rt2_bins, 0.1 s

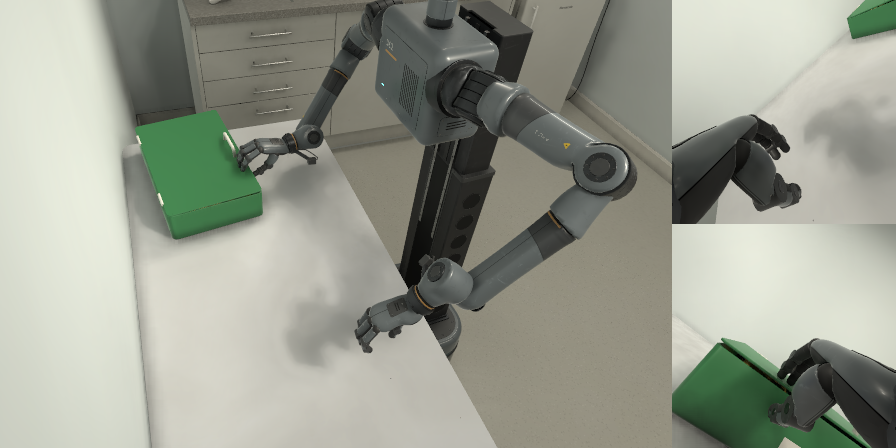R 455 -264 96, 73 5 -68, 68 4 73, 37, tips 16 21 123, 26 73 125, 6 75 125, -15 74 121. L 350 439 136, 5 -1 -100, -98 17 -6, 46, tips 16 -16 123, 26 -78 125, 6 -78 124, -15 -78 121. Base. Camera 724 977 1106, -30 -65 -70, -93 38 5

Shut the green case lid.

0 128 128 127 128 128 128 197 128 128 128 128 128 128 128 128 128 128 128 128 128 128 128 128 128 128 132 128 128 128 128 128 128 128 128 128 128 128 128 128 128 128
